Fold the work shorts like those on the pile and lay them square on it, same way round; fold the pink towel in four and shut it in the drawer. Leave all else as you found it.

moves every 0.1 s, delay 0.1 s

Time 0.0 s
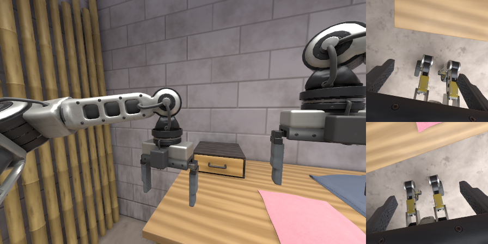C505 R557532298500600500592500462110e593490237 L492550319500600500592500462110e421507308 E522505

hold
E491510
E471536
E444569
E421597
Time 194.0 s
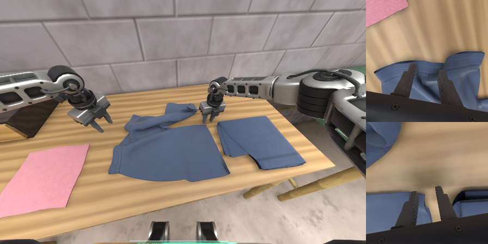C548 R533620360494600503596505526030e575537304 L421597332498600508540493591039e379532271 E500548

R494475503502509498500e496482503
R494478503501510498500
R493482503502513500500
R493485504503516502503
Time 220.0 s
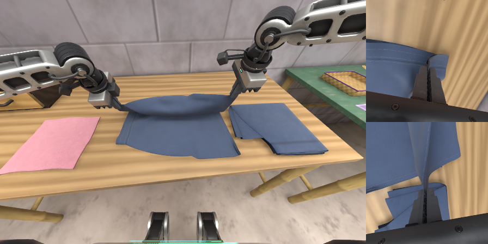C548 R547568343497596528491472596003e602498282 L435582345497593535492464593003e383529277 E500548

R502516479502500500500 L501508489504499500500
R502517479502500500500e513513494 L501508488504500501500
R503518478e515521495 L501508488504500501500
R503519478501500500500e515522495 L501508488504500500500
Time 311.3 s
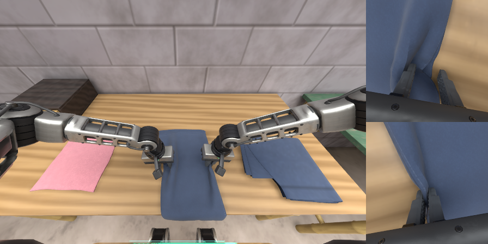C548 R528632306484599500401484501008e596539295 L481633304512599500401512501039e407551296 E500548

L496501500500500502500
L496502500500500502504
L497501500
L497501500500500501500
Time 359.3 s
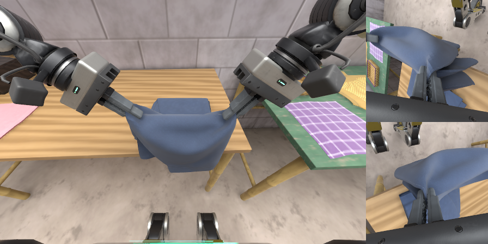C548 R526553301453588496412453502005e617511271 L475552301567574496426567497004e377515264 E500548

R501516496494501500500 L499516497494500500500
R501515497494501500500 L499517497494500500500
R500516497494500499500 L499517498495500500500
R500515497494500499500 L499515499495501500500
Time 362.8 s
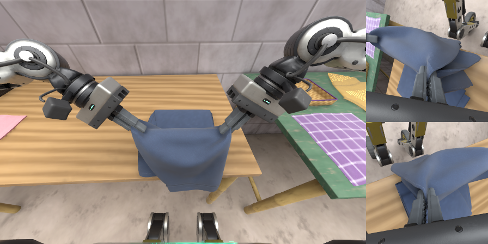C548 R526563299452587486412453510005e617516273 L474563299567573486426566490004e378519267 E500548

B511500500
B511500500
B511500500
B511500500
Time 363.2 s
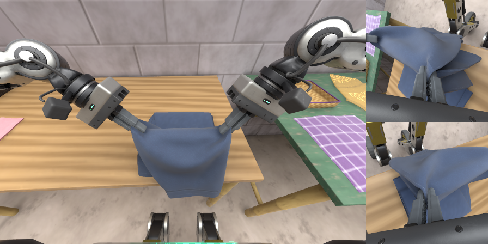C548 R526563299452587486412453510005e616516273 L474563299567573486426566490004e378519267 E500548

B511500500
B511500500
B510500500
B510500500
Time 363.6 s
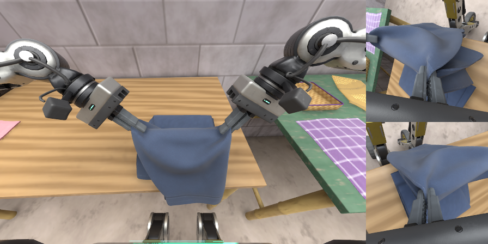C548 R526563299452587486412453510005e616516273 L474563299567573486426566490004e378519267 E500548

B510500501
B509500501
B509500500
B508500499
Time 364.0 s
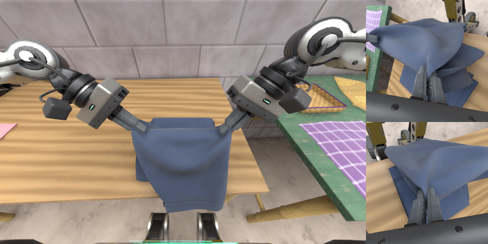C548 R526563298452587485412453510005e617516273 L474563299567573486426566490004e378519267 E500548

B507500500
B507500500
B506500500
B505500500
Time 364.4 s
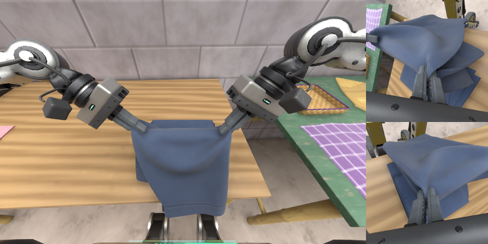C548 R526563299452587486412453510005e616516273 L474563299567573486426566490004e378519267 E500548

B504500500
B503500500
B502500500
B502500500
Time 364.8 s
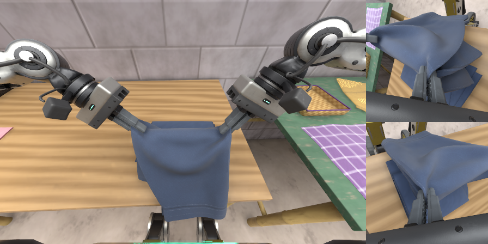C548 R526563298452587486412453510005e617516273 L474563299567573486426566490004e378519267 E500548

hold
hold
hold
R500500500500500500500 L500500500500500500500
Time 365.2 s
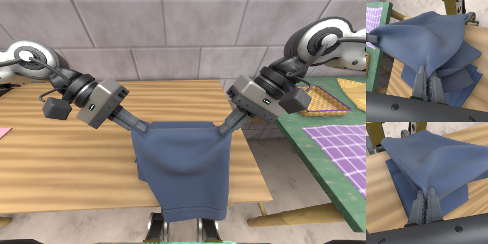C548 R526563298452587485412453510005e617516273 L474563299567573486426566490004e378519267 E500548

R500500500 L500500500
hold
hold
hold
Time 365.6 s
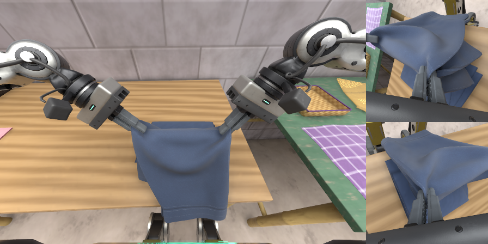C548 R526563298452587485412453510005e616516273 L475563299567573486426566490004e378519267 E500548

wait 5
R500500500 L500500500
hold
hold
hold
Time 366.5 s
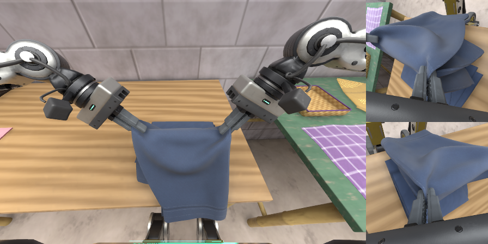C548 R526563298452587486412453510005e616516273 L475563299567573486426566490004e378519267 E500548

hold
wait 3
R501502508498500500500 L500502508498500500500
R501504515495500500500 L500504515495500500500
R501506519493500500500 L500506519494500500500
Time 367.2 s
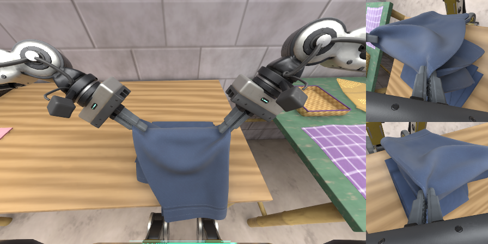C548 R526564301452586484412453510005e616516274 L475564302567572484426566489004e378519268 E500548

R501507519494500500500 L500506519494500501500
R501507518495500499500 L500507518494500501500
R501508518494500499500 L499508518494500500500
R500509518494500500500 L499509518495500500500
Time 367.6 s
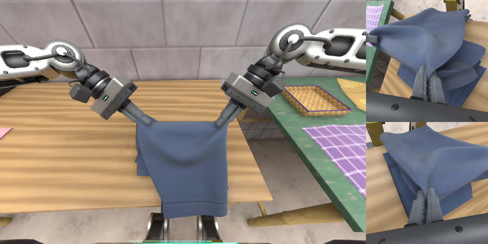C548 R526567308452585476412455514005e612518280 L475567309567571477425564482004e382520275 E500548

R501509517494501500500 L500509518495500501500
R501510517494501499500 L500510517494500501500
R501512518493500499500 L500512517493500500500
R500514518493500500500 L499514518493499500500
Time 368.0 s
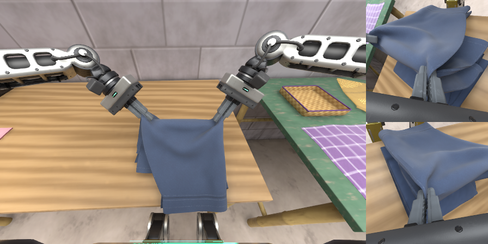C548 R526571316452582468412456519005e608520285 L475571317566569471425562477004e387522282 E500548

R501514518493500500500 L499515518493499500500
R501515517493500500500 L500515517493500501500
R500516516493501500500 L500515516493500501500
R500516515493501500500 L499515515493500500500
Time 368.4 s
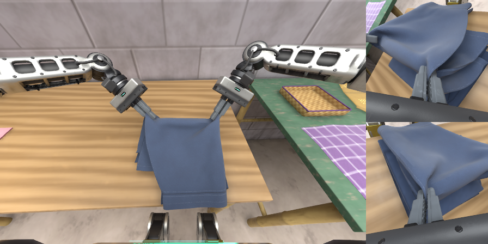C548 R527578323452578459412458523005e601525291 L475577324566566464425559470004e393526289 E500548

R501514514494500499500 L499515514493500500500
R501513512495500499500 L500514513495500500500
R501513511496500500500 L500513511496500501500
R500513511496500500500 L500512510496500501500
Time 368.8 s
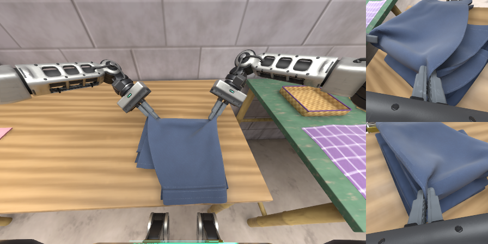C548 R527584329452574453412460527005e595529296 L475584330566562458425557465004e400530294 E500548

R500512510496500499500 L499512510496500500500
R501512510496500499500 L499512510497499500500
R501512509496500500500 L500511509497500500500
R500511508497501500500 L500511508496500501500
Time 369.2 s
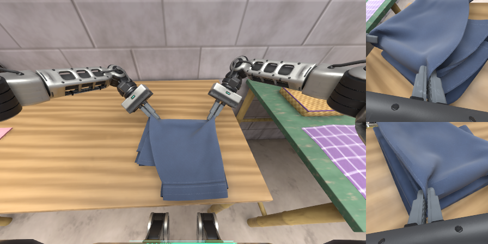C548 R527589333452571448412462529005e588533300 L475589334566560455425555462004e405534298 E500548

R500511508497501500500 L499512508496500501500
R501510506496500499500 L499511506496500500500
R500510505496500499500 L500510505497500500500
R500506503 L500506503
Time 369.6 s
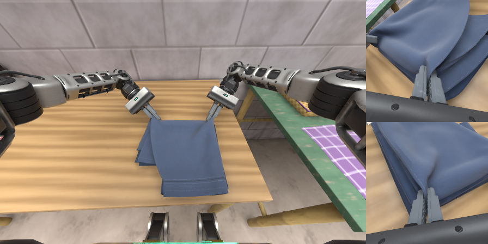C548 R527593336452568445412464531005e582537302 L475593337566557451425552459004e411538301 E500548

L500502501499500501500
R501501500500500500500
hold
hold
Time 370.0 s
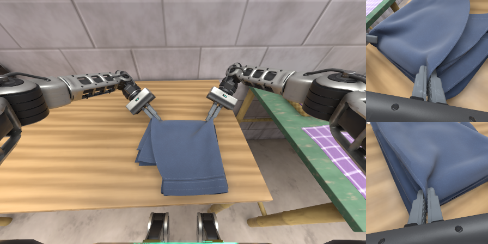C548 R527595336452567444412464532005e580539303 L475595337566557451425551459004e413540301 E500548

hold
R500501502 L499501503
R501502504 L499502505
R501503505500501500500 L500503506500501500500
R501504504 L500503506
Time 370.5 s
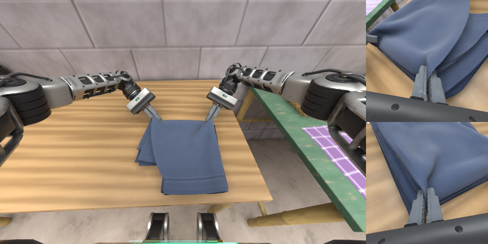C548 R527595337452567444412464532005e579539303 L475595338566557451425551459004e414540302 E500548

R501504504500501499500 L500504506500501500500
R500503505500501499500 L500504506
R500503505 L500503506500501501500
R501503504500501500500 L500502506
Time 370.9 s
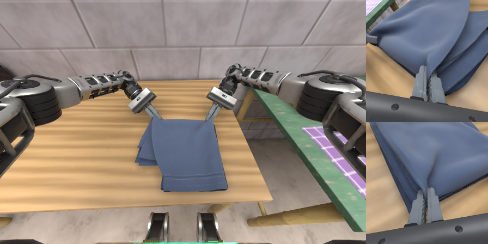C548 R527596339451567445413464533005e577540304 L476596340565556449424552460004e419542303 E500548

L500502504
R500502502
L499501501
hold
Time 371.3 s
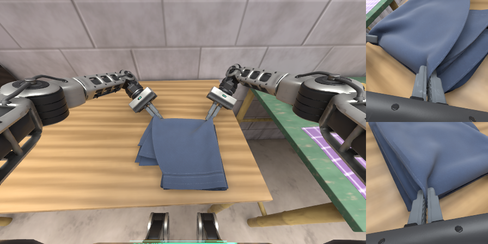C548 R527596340450567445413463534005e576541304 L476597342565557449424551460004e422542304 E500548

R501502501501501499510 L499501501500500500510
R501500501501501499504 L499499501500500500504
R500496500 L499496501
R501495500500500500505 L499495500500500500508
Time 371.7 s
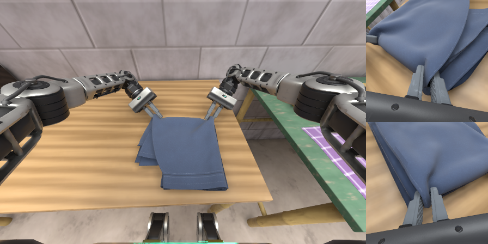C548 R527597340450567446413464534010e577541304 L476597342565557449424551460007e422543304 E500548

R502496500 L499496500
R502497500 L498497501
R502498500 L498498500
R503498500 L497499500
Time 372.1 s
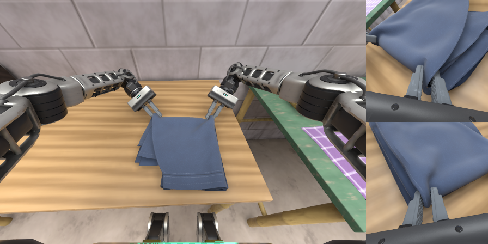C548 R528595340450567446413464534015e578540303 L475595342565557449424551460015e421542304 E500548

R504499500 L496499500
R506500500 L493499501501500500500
R508500500501500500500 L491500501
R511500500 L489500501501500500500
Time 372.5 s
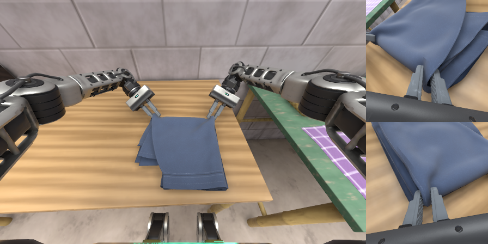C548 R530595340450567446413464534015e579539303 L473595342565557449424552460015e420541304 E500548

R513500501501500500500 L488500501501500500500
R514500501501500500500 L486500501501500500500
R514500500 L486500501501500500500
R514500500501500499500 L487500501501500500500
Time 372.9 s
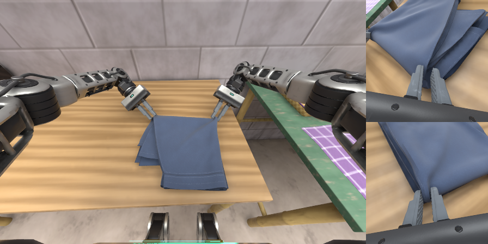C548 R535595340450568447413463534015e582539302 L468595343565557450424552461015e418541303 E500548

R513500500502499499505 L488500501502500501506
R511497500505499499500 L489498501505501502500e490489497
R510494499508499499504e520487492 L490495500508502503504
R509488498509499498500e522481490 L492488498509502503500
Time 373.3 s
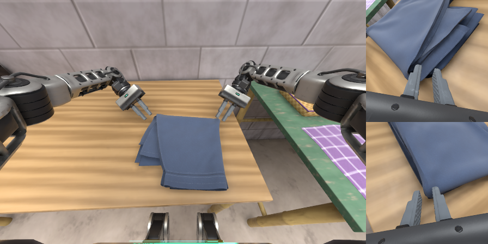C548 R540594340451571449413463532020e586538300 L463594343564560452423553464021e414539302 E500548

R509483496509499498504 L491483497510502503504
R508478495509499498500 L491478496510502503500
R508475494509499498504 L492475495509502503504
R507472494510499499500 L493472494509502503500
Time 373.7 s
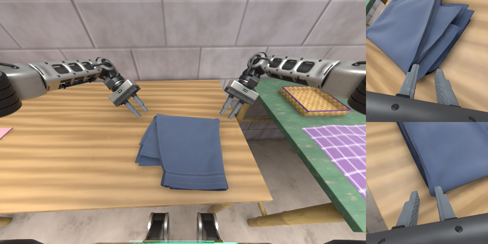C548 R544588338454579459411462525029e596530296 L459588342560569460420554474029e405531298 E500548

R506472494509499499500 L494472494509502503500
R504482496505500499500 L497481496506502502500
hold
hold
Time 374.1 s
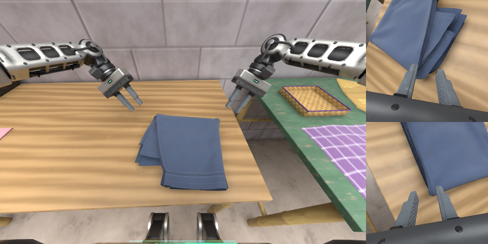C548 R547577336456584468410461520033e603523290 L457577340556576467417553483033e398523293 E500548

R500500500
R498500499500500499500 L502501500500500501500
R490504499504499496500 L513505500503500506500
R481509498507497493500 L526508500507501510500
